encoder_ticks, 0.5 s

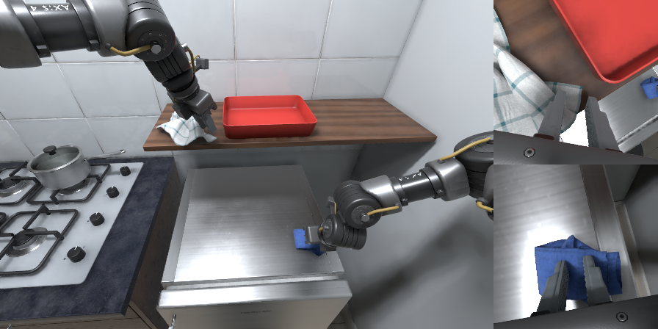R joints 91 36 -124 120 -53 -45 -13, 510 -251 894, 50 0 -87, -1 -100 0, 20. L joints 122 12 -112 77 -59 21 -62, 664 63 1218, 34 -26 -91, -69 -72 -5, 25. Torso joints 797. Base. Head -4 39. Camera 136 -8 1504, 78 -5 -63, -7 -100 0
3080,2455,637,3418,1444,1533,1900,20,3431,2181,778,2918,1374,2286,1341,25,797,0,0,2048,2002,2491

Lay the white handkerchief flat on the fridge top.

3139,2461,676,3467,1346,1582,1978,20,3426,2178,777,2916,1378,2281,1342,25,797,0,0,2048,2002,2491
